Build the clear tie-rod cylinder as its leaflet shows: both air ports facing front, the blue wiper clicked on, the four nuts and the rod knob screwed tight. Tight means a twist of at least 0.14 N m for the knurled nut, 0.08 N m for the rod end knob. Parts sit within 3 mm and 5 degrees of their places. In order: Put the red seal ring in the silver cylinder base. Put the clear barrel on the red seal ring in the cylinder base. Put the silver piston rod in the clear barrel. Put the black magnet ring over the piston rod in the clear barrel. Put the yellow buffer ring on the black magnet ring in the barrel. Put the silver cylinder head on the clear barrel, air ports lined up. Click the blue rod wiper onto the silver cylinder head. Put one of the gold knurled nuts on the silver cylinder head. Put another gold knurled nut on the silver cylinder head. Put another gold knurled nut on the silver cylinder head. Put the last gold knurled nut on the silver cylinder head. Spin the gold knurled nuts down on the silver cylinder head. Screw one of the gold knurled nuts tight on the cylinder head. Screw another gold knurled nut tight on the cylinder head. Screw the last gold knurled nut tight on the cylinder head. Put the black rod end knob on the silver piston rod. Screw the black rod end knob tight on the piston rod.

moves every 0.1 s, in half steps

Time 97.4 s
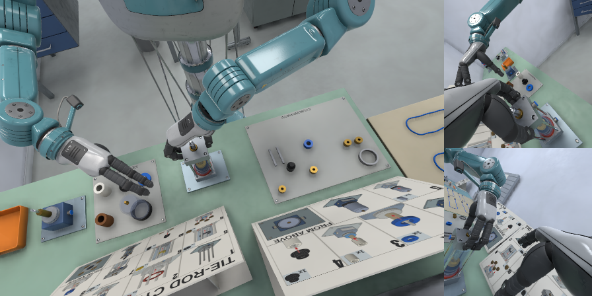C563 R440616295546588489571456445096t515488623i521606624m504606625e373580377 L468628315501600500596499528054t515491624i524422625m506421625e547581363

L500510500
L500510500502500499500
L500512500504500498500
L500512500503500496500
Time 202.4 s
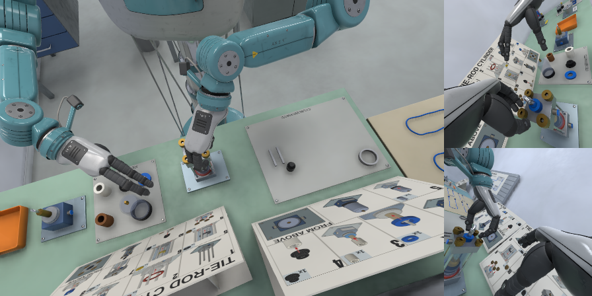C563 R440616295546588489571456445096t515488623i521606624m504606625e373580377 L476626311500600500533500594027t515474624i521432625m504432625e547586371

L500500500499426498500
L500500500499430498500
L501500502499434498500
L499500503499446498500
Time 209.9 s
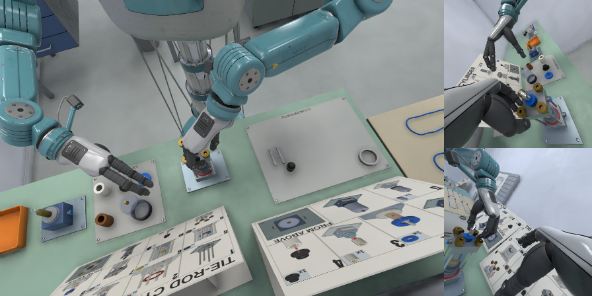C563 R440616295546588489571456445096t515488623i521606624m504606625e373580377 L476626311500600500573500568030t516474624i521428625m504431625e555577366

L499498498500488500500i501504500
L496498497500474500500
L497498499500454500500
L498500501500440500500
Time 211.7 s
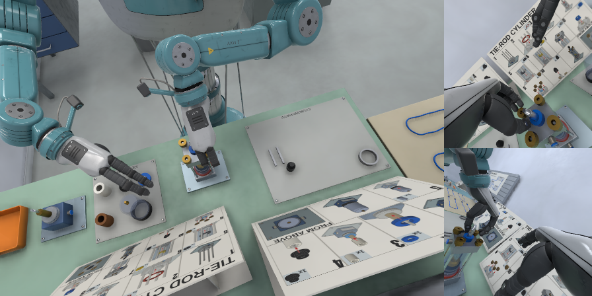C563 R440616295546588489571456445096t515488623i521606624m504606625e373580377 L476626311500600500465500594027t515474625i522432625m504432625e529593372

hold
Lt500495500i500505500m500505500
Lt500495500i500505500m500506500
Lt500495500i500505500m500505500
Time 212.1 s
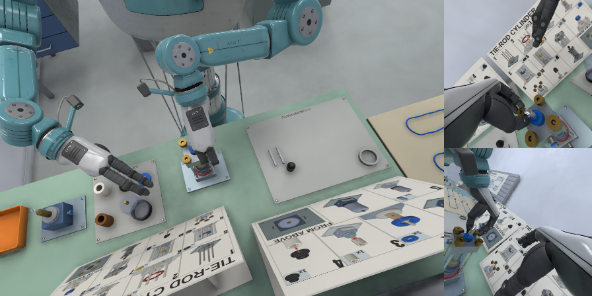C563 R440616295546588489571456445096t515488623i521606624m504606625e373580377 L476626311500600500466500594016t516469625i522437626m504438626e529593372

Lt499500500i499500500m500506500
Lm500506499
Lt500500499m500506499
Lt501490498i500507499m501502499
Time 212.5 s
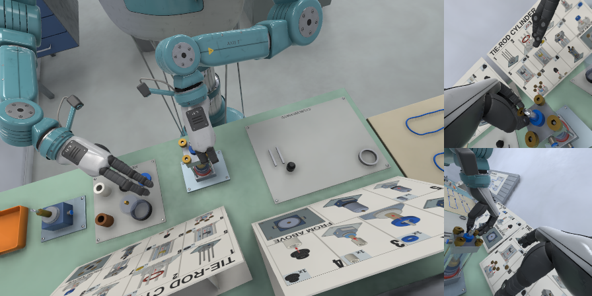C563 R440616295546588489571456445096t515488623i521606624m504606625e373580377 L476626311500600500466500594014t515469625i521437626m504444626e529593372

Lt502479494i500514496m501504498
Lt502476492i500516495m501505497
Li499515494m500507496
Lt502477491i498516494
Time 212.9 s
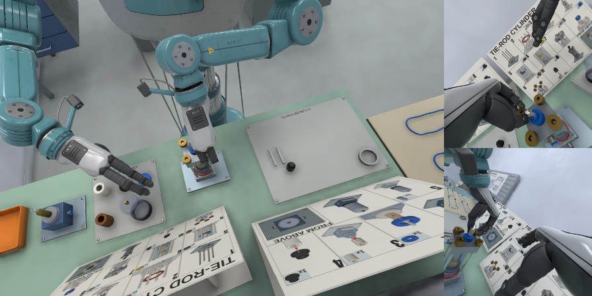C563 R440616295546588489571456445096t515488623i521606624m504606625e373580377 L476626311500600500466500594009t515466625i522439626m504444625e529593372

Li498516494
hold
L500500500500504500500
L501500497500518500500t504476491i499517494
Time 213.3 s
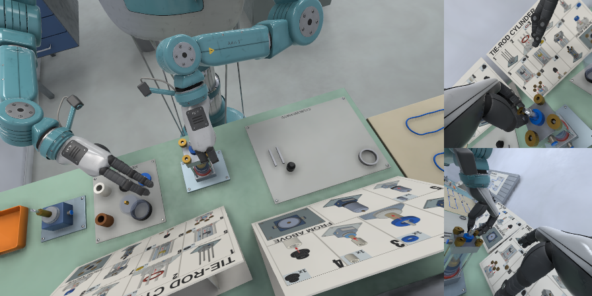C563 R440616295546588489571456445096t515488623i521606624m504606625e373580377 L476626311500600500468500595009t514466624i521439626m503445625e529593372

L501500497500532500500i499518493
L501500497500540500500t504474490i499519493m501507498
L501500497500540500500t504471488i499520492m501507497
L499500498500540500500t505469487i499522491m501508497
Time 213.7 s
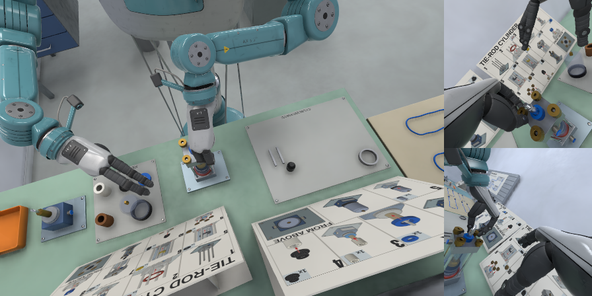C563 R440616295546588489571456445096t515488623i521606624m504606625e373580377 L476626311501600500494500600008t515466625i521439626m504446625e537591372

L499500498500542500500t505469486m501507496
L498500496501542502500
L498502496501542502500
L496500497500542500500
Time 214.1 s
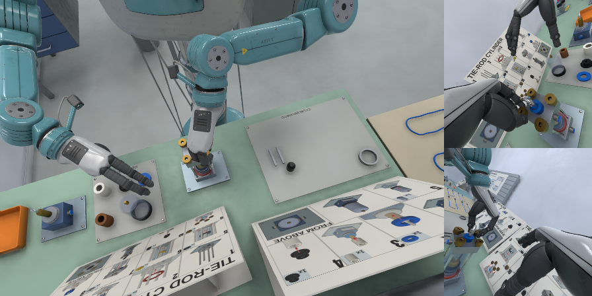C563 R440616295546588489571456445096t515488623i521606624m504606625e373580377 L477626311500600500524500597007t514465624i523440626m504447624e544588371

L496500497500542500500
L496500497500540500500t506470487i496522490m500505498
L497500499501540502500
L497500499500542500500e528470484
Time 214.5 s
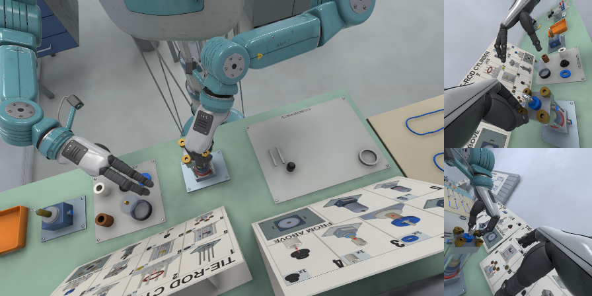C563 R440616295546588489571456445096t515488623i521606624m504606625e373580377 L476626311501600500551500586007t517465625i515439625m504449623e551583369

L497500499500542500500m500502499
L496500500501540502500
L495498498501536502500
L495498498501524502500t500470486i504524490m501500500
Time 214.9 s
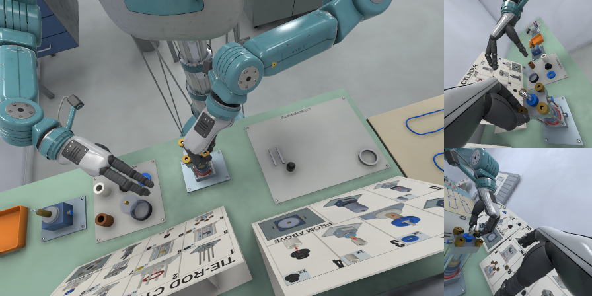C563 R440616295546588489571456445096t515488623i521606624m504606625e373580377 L477626311500600500572500570006t519465625i515438626m504449623e555578366

hold
hold
L500500500500500500500t498471487i504525490
hold
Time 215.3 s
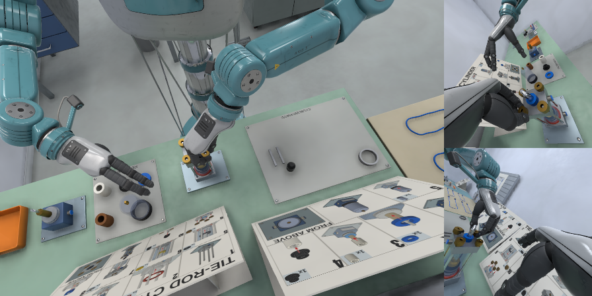C563 R440616295546588489571456445096t515488623i521606624m504606625e373580377 L477626310500600500573500568005t515464624i525439626m505448624e555577366

hold
Lt508472488i491521491m500504499
Lt512478490i489516493m500507496
hold
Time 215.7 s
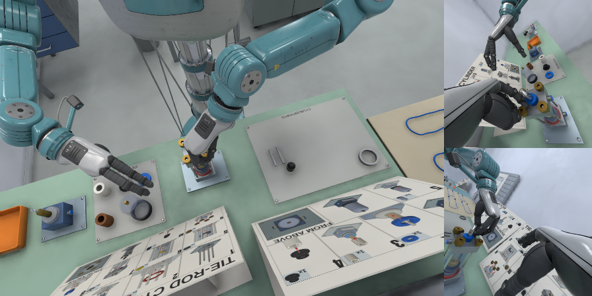C563 R440616295546588489571456445096t515488623i521606624m504606625e373580377 L477626311500600500573500568000t504454620i528442626m504449624e555577366

L500500500
Li494523490m501506497
hold
hold
